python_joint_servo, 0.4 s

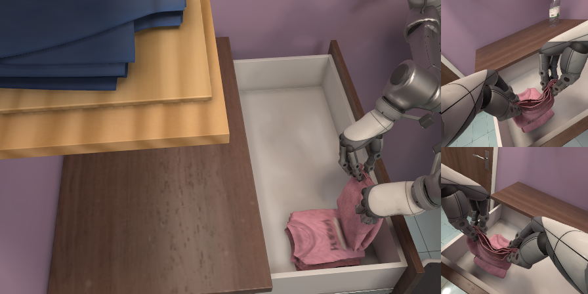R joints 47 53 -66 132 33 -68 82, 531 -80 219, -12 27 -96, 97 23 -6, 2, tips 16 37 135, 26 54 136, 6 57 136, -11 52 132. L joints 34 26 -53 131 15 -100 84, 516 16 222, -3 -28 -96, -100 -7 5, 0, tips 16 -38 135, 24 -54 136, 6 -55 136, -11 -52 131. Torso joints 811. Base. Camera 827 622 1150, 2 -63 -77, -100 -4 1
right.servo_j([0.816, 0.928, -1.154, 2.310, 0.580, -1.184, 1.438])
right.gripper.move(0.002)
right.move_thumb(0.016, 0.037, 0.135)
right.move_index(0.026, 0.054, 0.136)
right.move_middle(0.006, 0.057, 0.136)
right.move_ring(-0.011, 0.052, 0.132)
left.servo_j([0.591, 0.450, -0.933, 2.280, 0.264, -1.744, 1.458])
left.gripper.move(0.000)
left.move_thumb(0.016, -0.038, 0.135)
left.move_index(0.024, -0.054, 0.136)
left.move_middle(0.006, -0.055, 0.136)
left.move_ring(-0.011, -0.052, 0.131)
torso.move(0.811)
base.move(0.000, 0.000, 0.000)

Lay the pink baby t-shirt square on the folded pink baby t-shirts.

right.servo_j([0.820, 0.927, -1.161, 2.303, 0.612, -1.194, 1.432])
right.gripper.move(0.000)
right.move_thumb(0.019, 0.064, 0.125)
right.move_index(0.021, 0.042, 0.130)
right.move_middle(0.006, 0.048, 0.132)
right.move_ring(-0.011, 0.051, 0.132)
left.servo_j([0.583, 0.446, -0.917, 2.275, 0.305, -1.745, 1.456])
left.move_thumb(0.019, -0.064, 0.125)
left.move_index(0.022, -0.040, 0.130)
left.move_middle(0.006, -0.047, 0.132)
left.move_ring(-0.011, -0.051, 0.132)
